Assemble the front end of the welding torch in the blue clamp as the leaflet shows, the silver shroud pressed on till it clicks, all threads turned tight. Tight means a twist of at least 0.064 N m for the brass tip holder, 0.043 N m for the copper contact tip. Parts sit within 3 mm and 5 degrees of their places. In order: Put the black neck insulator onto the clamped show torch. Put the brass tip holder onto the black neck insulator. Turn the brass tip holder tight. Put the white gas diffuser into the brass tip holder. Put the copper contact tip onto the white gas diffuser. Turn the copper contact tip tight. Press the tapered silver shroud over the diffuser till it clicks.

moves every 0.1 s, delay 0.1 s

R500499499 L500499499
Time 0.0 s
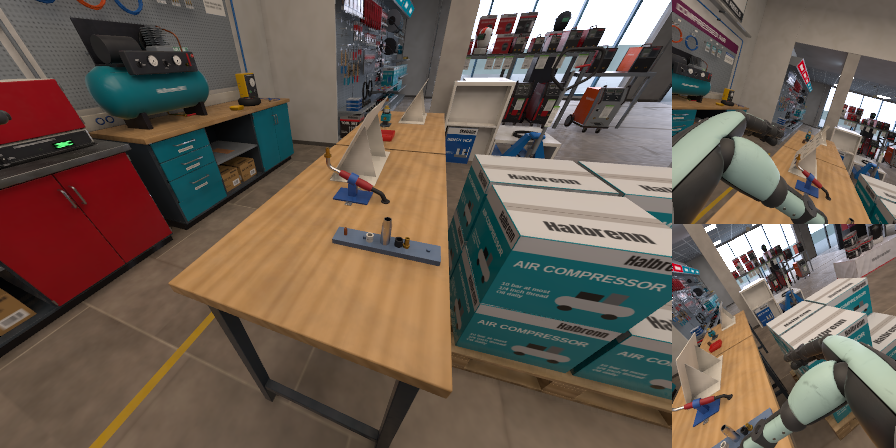C536 R567520283450536579586514548081t513490603i518589604m503590605e630532212 L436510287584532544535530411080t513510603i518411604m503411605e369567249 E506521

E510498
E535492
E568484
L500498498 E598477
E615474
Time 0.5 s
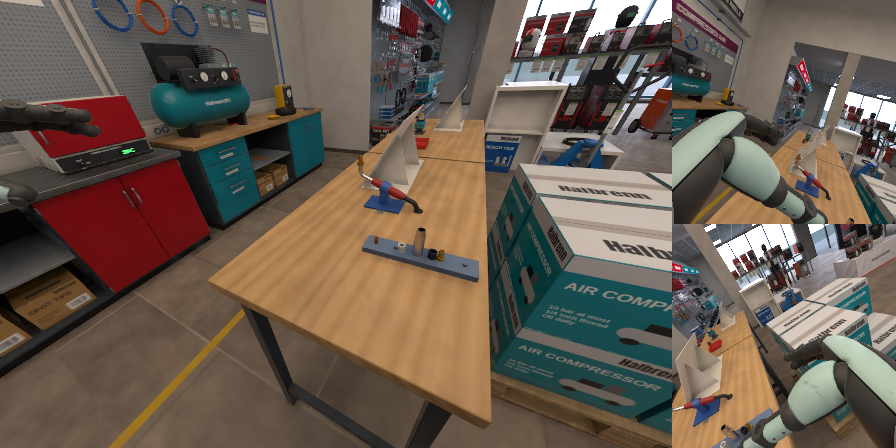C532 R578521265470536588595514527081t513490603i518589604m503590605e623533182 L452511300592532524514530406080t513510603i518411604m503411605e377568278 E520518

E614474
E596478
E563486
hold
hold
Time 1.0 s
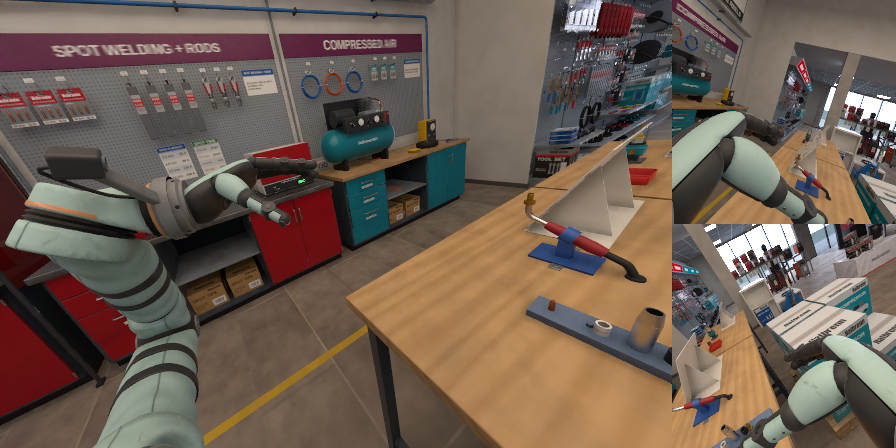C522 R587525226512536592597514482081t513490603i518589604m503590605e590537132 L489515313593532480471530409080t513510603i518411604m503411605e412572326 E546512

hold
hold
hold
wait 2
B500502497
B499506490
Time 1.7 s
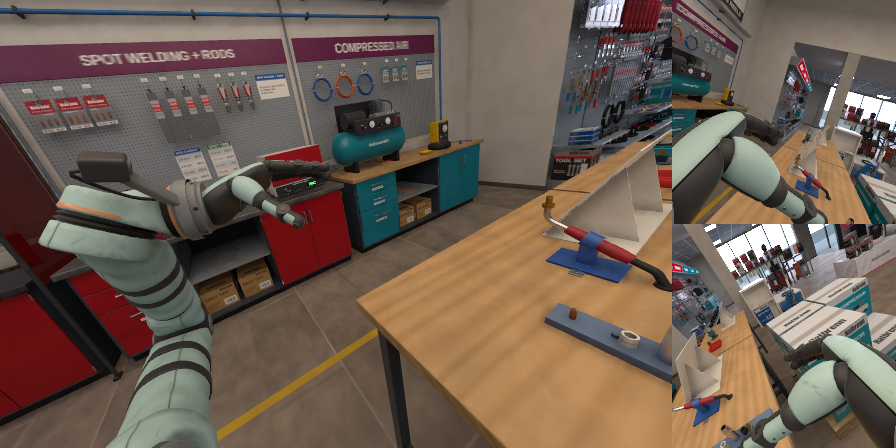C521 R587526225513536592597514481081t513490603i518589604m503590605e589538131 L490515313592532479469530410080t513510603i518411604m503411605e413572327 E547512

B499512481
B499517473
B498522465
B498526457
B499531450
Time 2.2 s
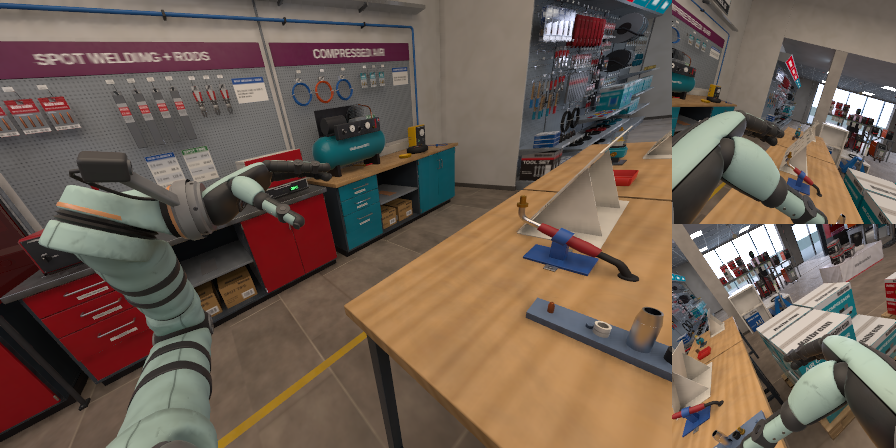C521 R587526225513536592597514481081t513490603i518589604m503590605e592538132 L490515313593532479469530410080t513510603i518411604m503411605e413572326 E547512

B498535444
B498539438
B498542432
R498498500 B498544428
B499547425
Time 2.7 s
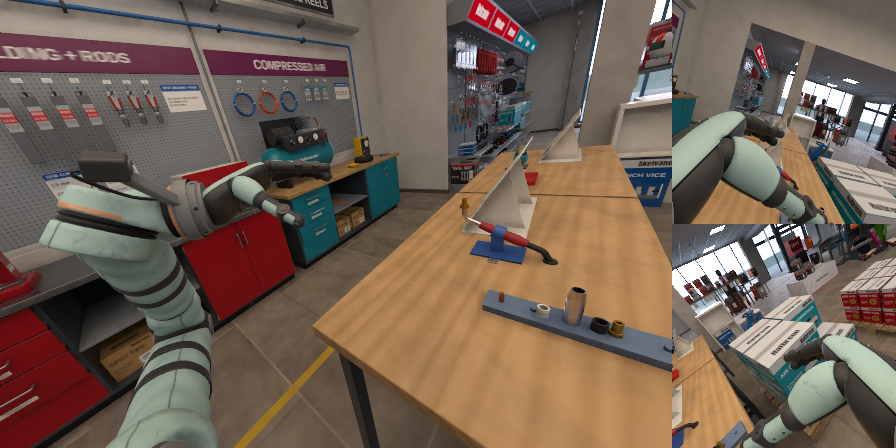C521 R587526225513536592597514481081t513490603i518589604m503590605e589538131 L490516313593532479469530410080t513510603i518411604m503411605e414572328 E547512

B499549422
B498549420
B498550419
B499550419
B499549421
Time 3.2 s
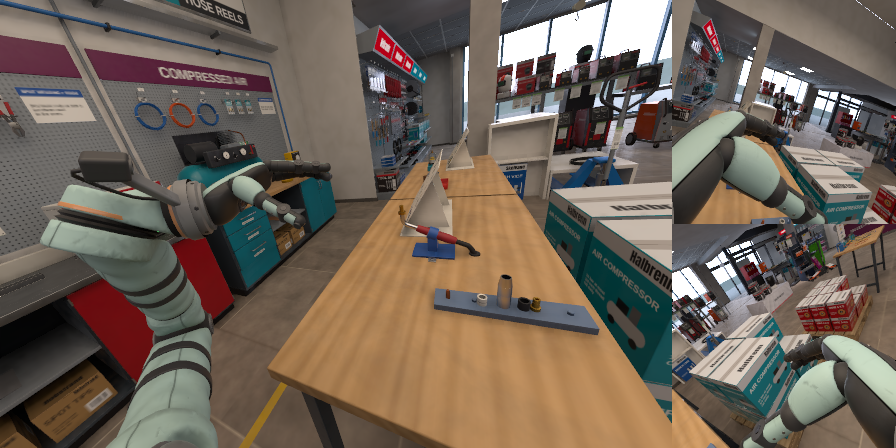C521 R587525225513536592597514481081t513490603i518589604m503590605e590538131 L490515313593532479469530410080t513510603i518411604m503411605e414572328 E547512

B498548423
B498547425
B499544429
B499541434
B498538439
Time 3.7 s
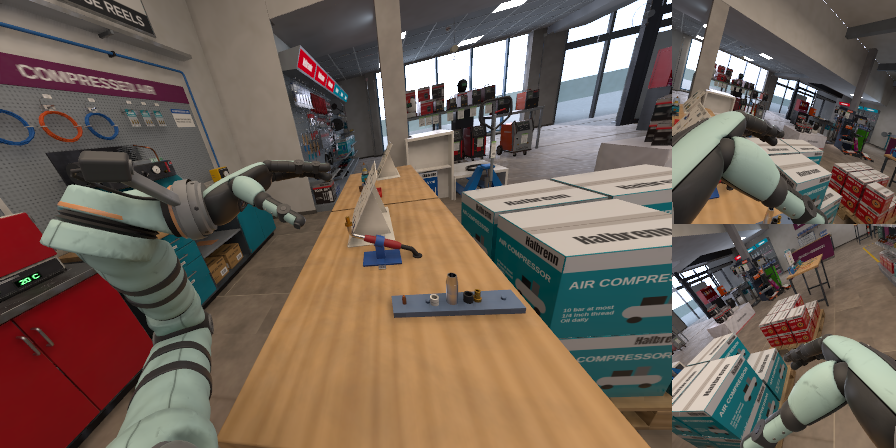C521 R587525225513536592597514481081t513490603i518589604m503590605e590538130 L490516313593531479469530410080t513510603i518411604m503411605e414572328 E547512

B498534445
B499530452
B499525459
B498521466
B498516474
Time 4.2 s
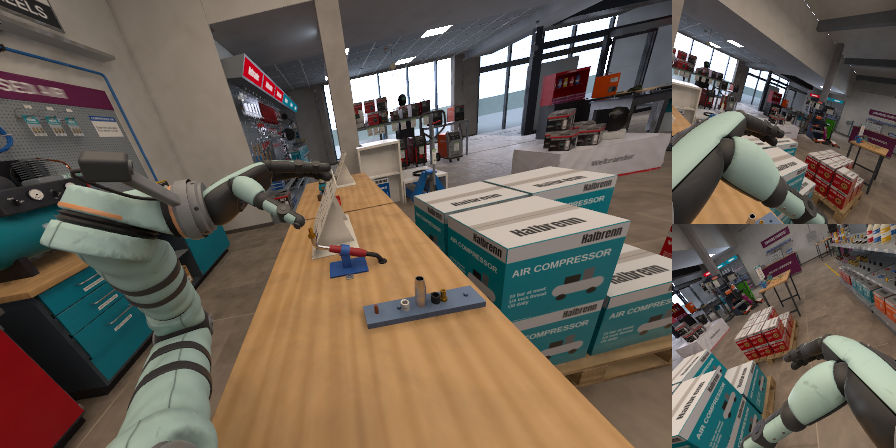C522 R587525225513536592597514481081t513490603i518589604m503590605e589538130 L490516313593532479469530410080t513510603i518411604m503411605e414572327 E547512

B499510483
B500505492
hold
hold
hold
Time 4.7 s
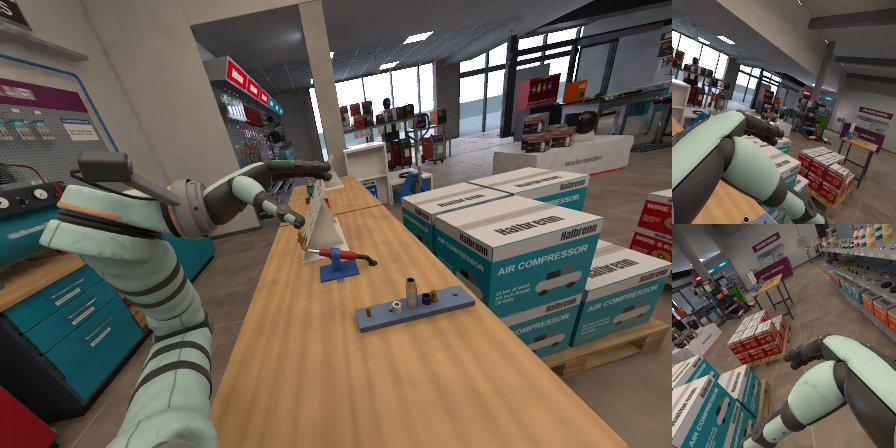C521 R587526225513536592597514481081t513490603i518589604m503590605e589538130 L490516313593532479469530410080t513510603i518411604m503411605e414572328 E547512

hold
hold
hold
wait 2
L500499499
L503499500499501501500
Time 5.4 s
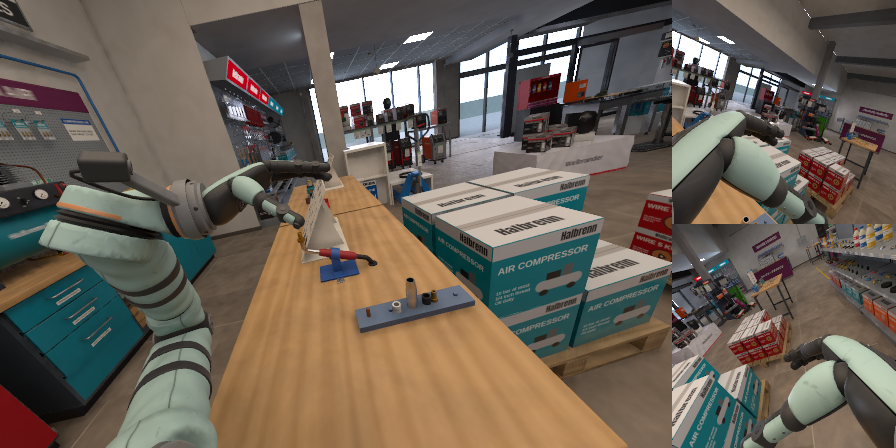C521 R587525225513536592597514481081t513490603i518589604m503590605e589538130 L490516313593532479469530410080t513510603i518411604m503411605e414572328 E547512

L507499502499502502500e508498505
L511499503498503502500e513499508
L515499504498503503500e515496509
L518500505498504505500e517493509
L522500504497504506500e520490510
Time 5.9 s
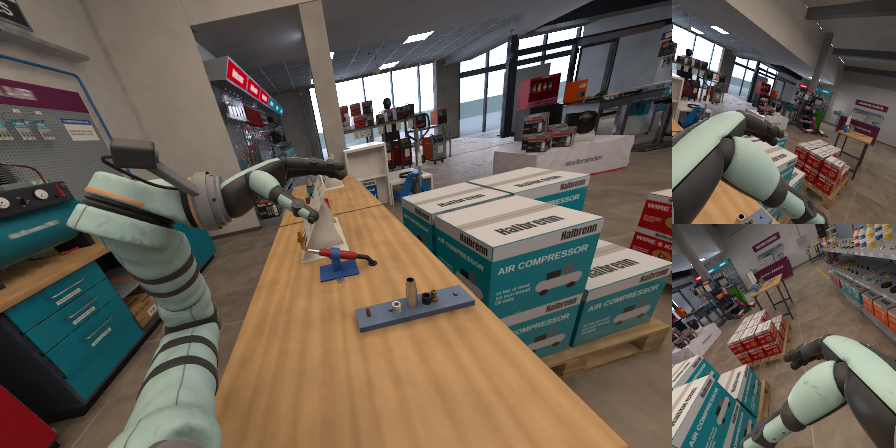C522 R587525225513536592597514481081t513490603i518589604m503590605e589537130 L496516315590536474464525410080t513510603i518411604m503411605e420569331 E547512

L526500504497504507500e523488511
L530501504498504508500e525487511
L533503503499504510500e525483510
L535504502501504511500e527481509
L536504501502503512500e529478508
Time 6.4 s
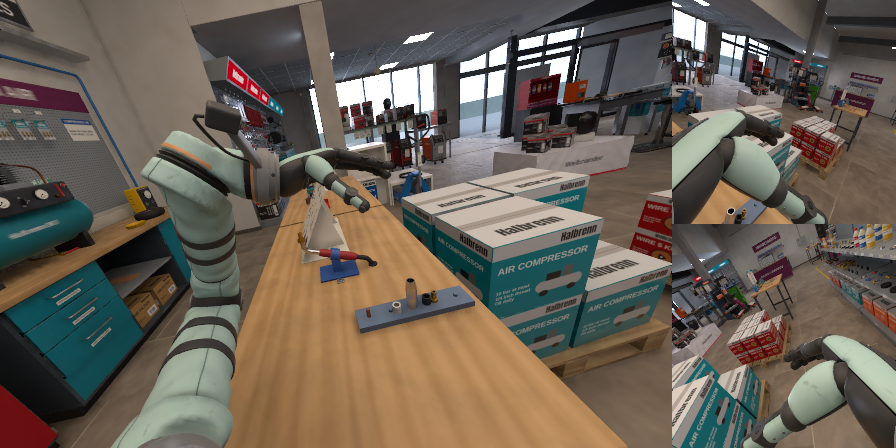C521 R587526225513536592597514481081t513490603i518589604m503590605e589537130 L512518317580549465453515413080t513510603i518411604m503411605e433560337 E547512

L536504500502501513500e528474506
L535505501504499514500
L533506503506498515500
L530506505507496515500e521470499
L525506509508494514500e516466496
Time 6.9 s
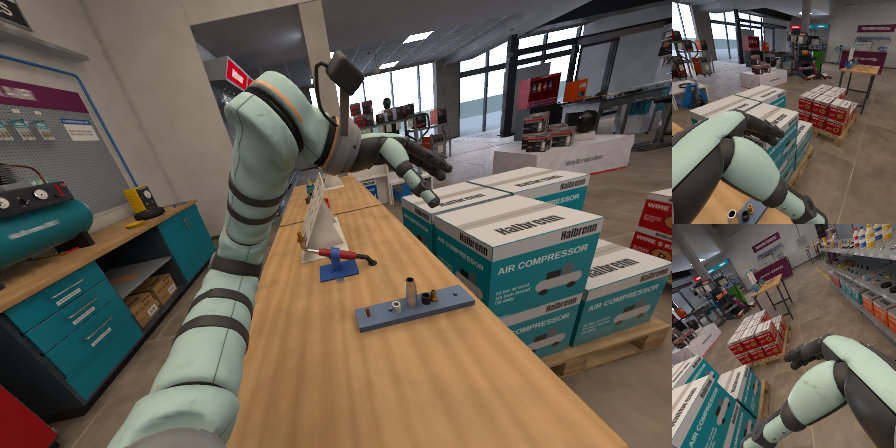C521 R587526225513536592597514481081t513490603i518589604m503590605e589537130 L533523319561574471450507414080t513510603i518411604m503411605e447544338 E547512

L520504512508493514500e512467493
L514502516509491513500e510467491
L509500519510489512500e506469490
L503498522510488512500e505471489
L498494523510488511500e503472488
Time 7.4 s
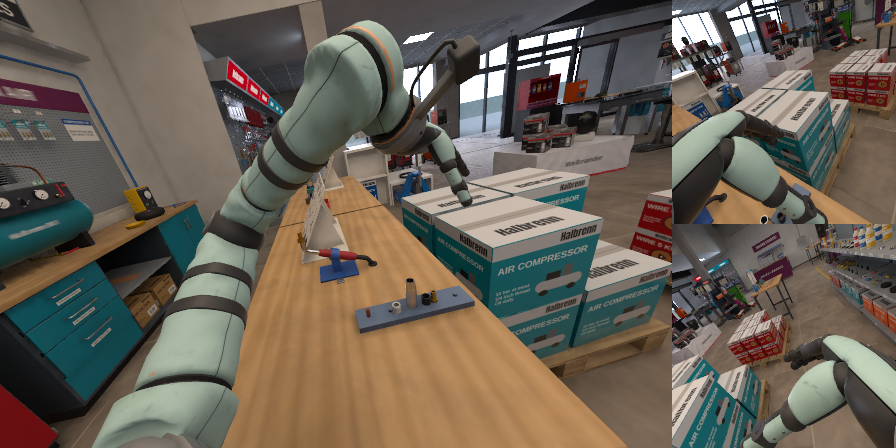C521 R587526225513536592597514481081t513490603i518589604m503590605e589537130 L540526328544589491462510408080t513510603i518411604m503411605e452526333 E547512

L493492524509488509500e500474487
L489490524508488507500e498478488
L487489523508488506500e497481489
L486489521507489505500e497483489
L486490518506490504500e497487491
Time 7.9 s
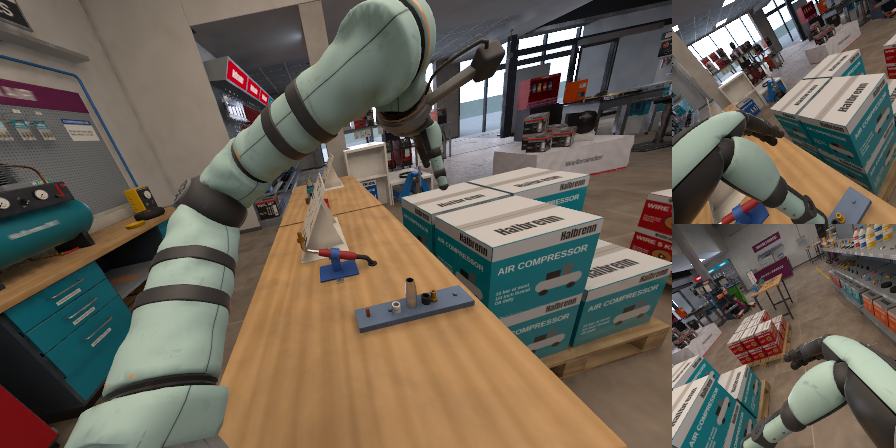C521 R587526225513536592597514481081t513490603i518589604m503590605e589538130 L536522342529595514481520404080t513510603i518411604m503411605e450514326 E547512

L487490514505492504500e498490493
L489492510504494503500e498491494
L492494506503496501500e499495496
L495496503501498501500
hold
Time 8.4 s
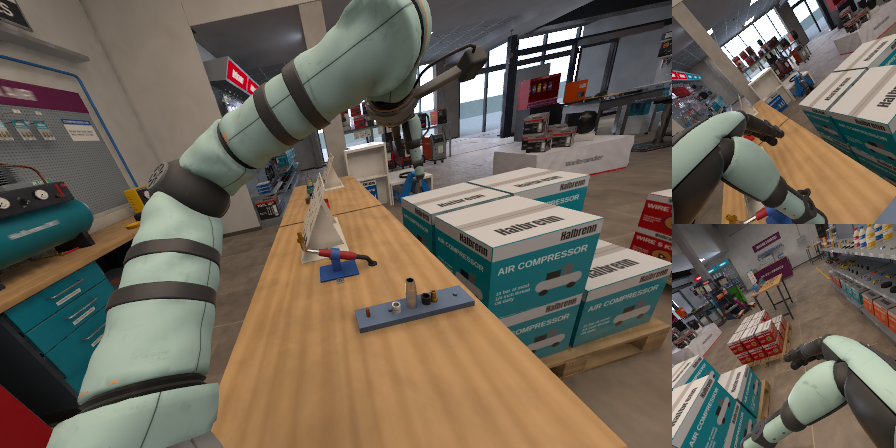C521 R587525225513536592597514481081t513490603i518589604m503590605e589538130 L530518349522595524492526404080t513510603i518411604m503411605e448510323 E547512

hold
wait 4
L498498499
hold
hold
L499498499
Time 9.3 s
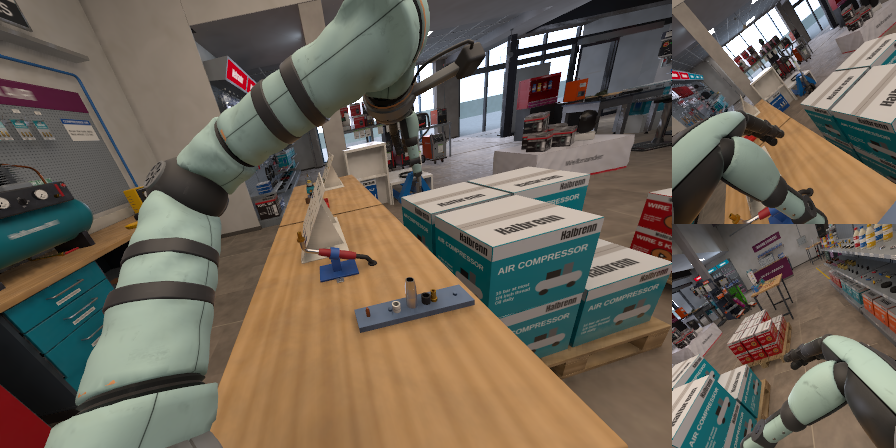C521 R587525225513536592597514481081t513490603i518589604m503590605e589537130 L530517349521595523492526404080t513510603i518411604m503411605e448509323 E547512

hold
Li501500500
Li502500500m501500500
Lm502500500
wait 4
L500510501t500499500i500504501m500502500
L501524503t500493501i500510501m500507500
L502535507501499499500t500488501i500514501m500512500
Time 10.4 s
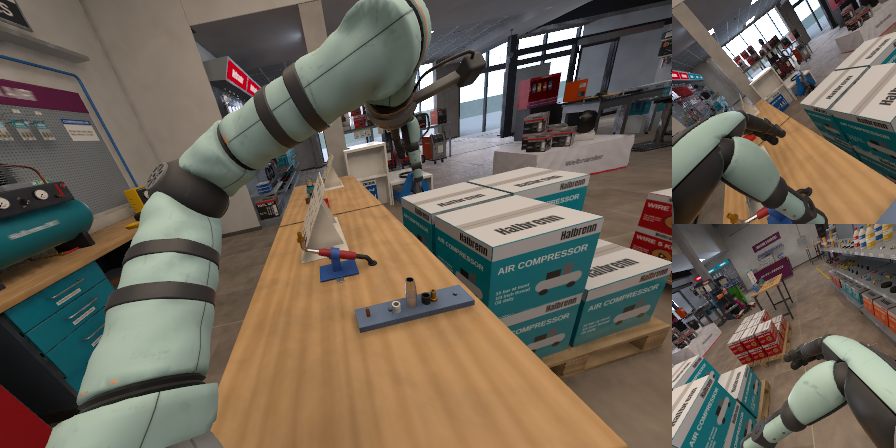C521 R587525225513536592597514481081t513490603i518589604m503590605e589537130 L530525350522595524492526404076t513506604i520419606m505415605e447511324 E547512

L504543509t500485501i500512500m500512500
L506548510501500499500t500488500i500511500m500512500
L506549511t500488500i500511500m500512500
L505550510499500501500t500493500i500504500m500512500
L505549508497500503500t500495500i500505500m500505500
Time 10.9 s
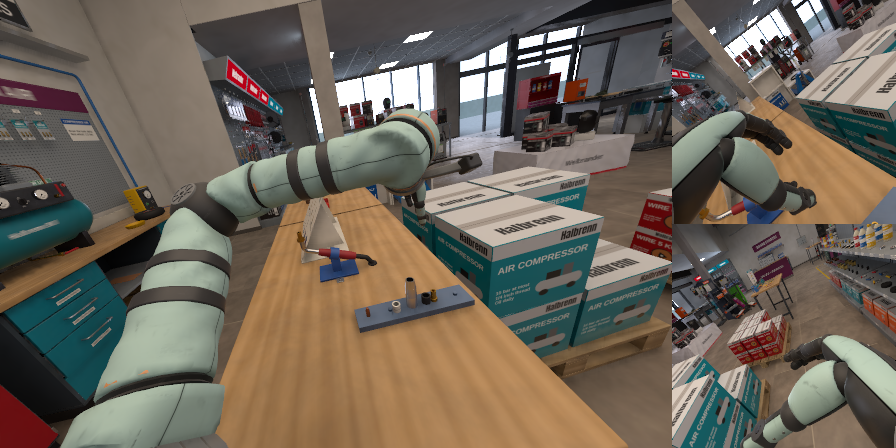C522 R587525225513536592597514481081t513490603i518589604m503590605e589537130 L534550356522594525492527404043t513489605i520434606m505433605e447521330 E547512

L504546506492500507500t500496500m500504500
L503544505488500510500
L503546504487500511500i500502500e518509505
L502547503487500510500t500491499i500506499m500506499
L500543502491500507500t500498500i500502500m500501500
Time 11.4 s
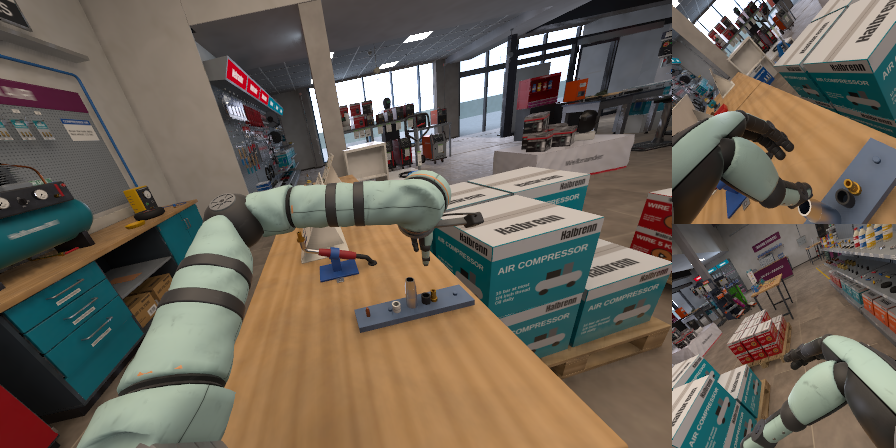C522 R586525225513536592597514481081t513490603i518589604m503590605e589537130 L535579358503600503490503401030t513482604i520439605m505439605e455527333 E547512

L499537501496501504500i500499500
L499528500498501502500t500503500
L499518499499500500500
L499508499m500499500
hold
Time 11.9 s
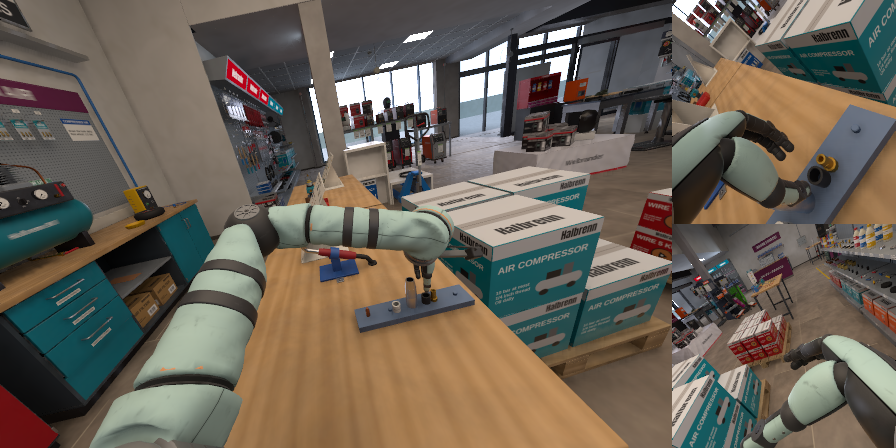C522 R586525224513536592597514481081t513490603i518589604m503590605e589537130 L535591358500600500489500401034t513484604i520437605m505437605e458532335 E547512

hold
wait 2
L500503499
L500508499
L499512499
L499515499500500501500
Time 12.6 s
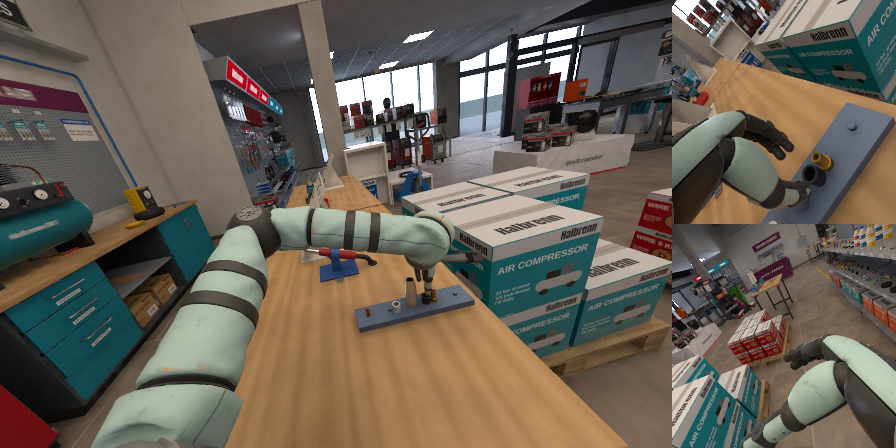C522 R586525225513536592597514481081t513490603i518589604m503590605e589537130 L536595358500600500489500401035t513484604i520437605m505437605e459534336 E547512

L499514499
L499512499
L499509499
L499505499
hold
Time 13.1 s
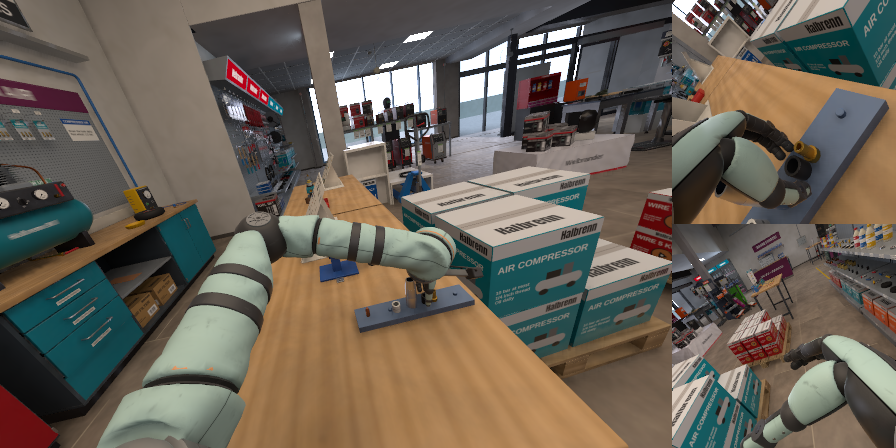C522 R586525225513536592597514481081t513490603i518589604m503590605e589537130 L536601358500600500489500401035t513484604i520437605m505437605e460537336 E547512

hold
hold
Lt500495500i500505500m500506500
Lt500490500m500510500
Lt500495500i500505500m500505500
Lt500496500i500506500m500505500
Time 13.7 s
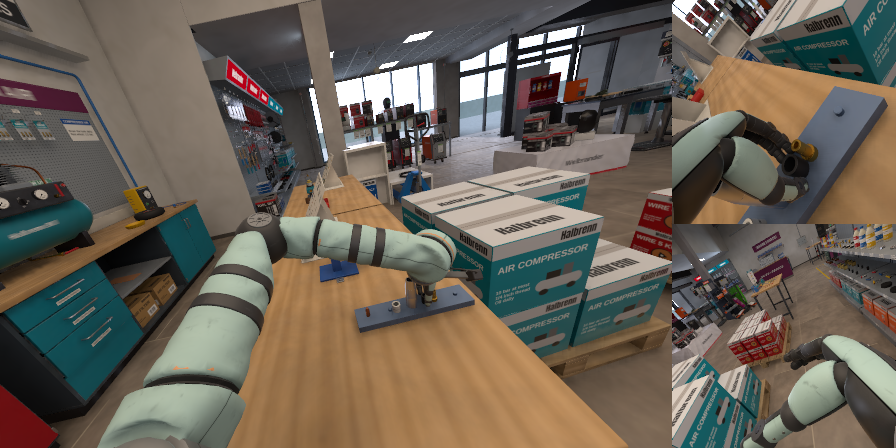C522 R586525225513536592597514481081t513490603i518589604m503590605e589537130 L536602358500600500489500401022t513478604i520442605m505444605e460537336 E547512

Lt500497500i500505500m500503500
Lt500497499i500502499m500503499
Lt500499500i500502500m500501500
Lm500501500
Lt500496499i500504499m500503499
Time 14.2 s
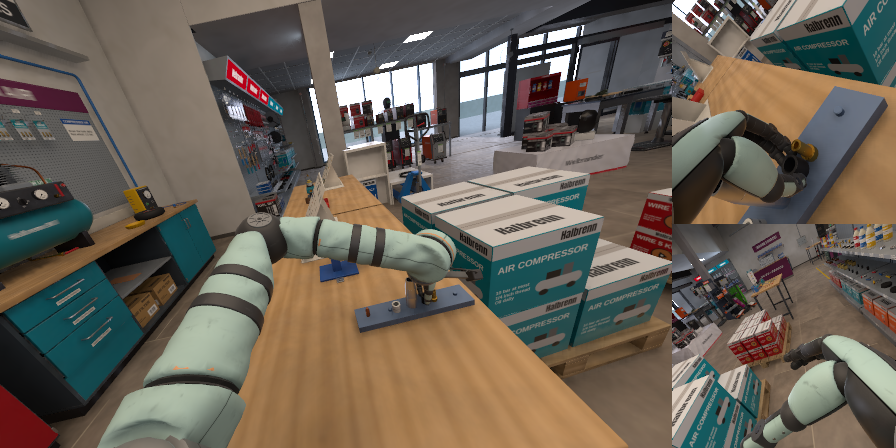C522 R586525225513536592597514481081t513490603i518589604m503590605e589537130 L536602358500600500489500401017t513476604i520446606m505447605e460537336 E547512

Lt501491497i499505498m500505498
Lt501490497i499505498
L499496500t501490498
L499492500
L499487499
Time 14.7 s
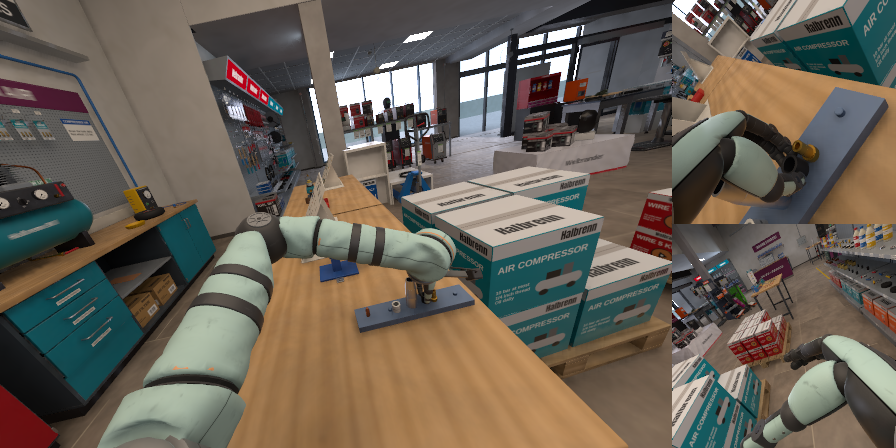C522 R586525225513536592597514481081t513490603i518589604m503590605e589537130 L536600358500600500489500401014t513474604i520447605m505448605e460536336 E547512

L499482499i500505499
L500479499t500492498
L500480499t500493498
L499484499t500494498i499504499m500503499
L499491499t500495498i499503499m500502499
